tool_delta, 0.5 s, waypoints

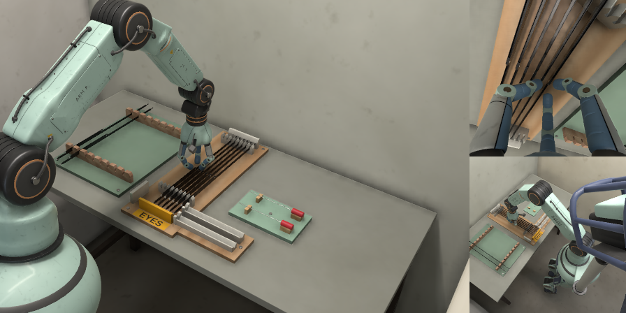R -70 953 1304, 1 100 2, -83 0 55, 21, tips 0 -19 147, 16 9 146, -16 9 147. Base. Camera 989, 3 58 82, 100 -5 0

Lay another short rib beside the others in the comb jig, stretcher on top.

R501526471500501499499t500501500i500500500m500500500 B500500500
